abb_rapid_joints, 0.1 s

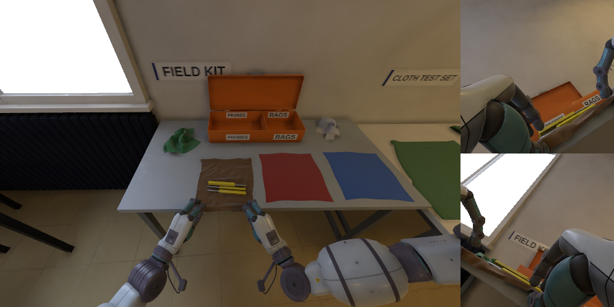R joints 72 52 -119 123 -79 -76 121, 493 -68 830, 79 38 -48, 43 21 88, 10, tips 22 43 153, 30 72 154, 6 75 154. L joints -6 31 -17 123 34 14 -17, 494 118 835, 80 -38 -47, -43 20 -88, 18, tips 21 -38 153, 30 -77 155, 6 -77 154. Torso joints 482. Base. Head 0 45. Camera 196 0 1448, 71 0 -71, 0 -100 0
T_ROB_R: MoveAbsJ [72.4,52.2,-118.7,123.1,-79.0,-76.0,121.3], vmax, fine, tool0;
T_ROB_R: g_MoveTo 10.2;
T_ROB_R: Set_thumb [21.8,42.9,152.7];
T_ROB_R: Set_index [29.7,72.4,154.0];
T_ROB_R: Set_middle [5.8,74.6,154.3];
T_ROB_L: MoveAbsJ [-5.8,31.1,-16.7,123.3,34.5,13.9,-17.0], vmax, fine, tool0;
T_ROB_L: g_MoveTo 18.4;
T_ROB_L: Set_thumb [21.5,-38.4,153.3];
T_ROB_L: Set_index [29.8,-77.5,154.8];
T_ROB_L: Set_middle [5.8,-77.1,154.5];
Set_torso [482.1];
Set_base [0.0,0.0,0.0];
Set_head [0.1,45.1];

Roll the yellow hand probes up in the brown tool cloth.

T_ROB_R: MoveAbsJ [72.4,52.2,-118.7,123.2,-79.0,-76.0,121.3], vmax, fine, tool0;
T_ROB_R: g_MoveTo 9.8;
T_ROB_R: Set_thumb [21.8,41.9,152.7];
T_ROB_R: Set_index [29.7,73.4,154.0];
T_ROB_R: Set_middle [5.8,73.6,154.3];
T_ROB_L: g_MoveTo 18.0;
T_ROB_L: Set_thumb [21.4,-38.6,153.1];
T_ROB_L: Set_index [29.7,-77.1,153.9];
T_ROB_L: Set_middle [5.8,-77.3,154.6];
Set_base [-0.1,0.0,0.0];
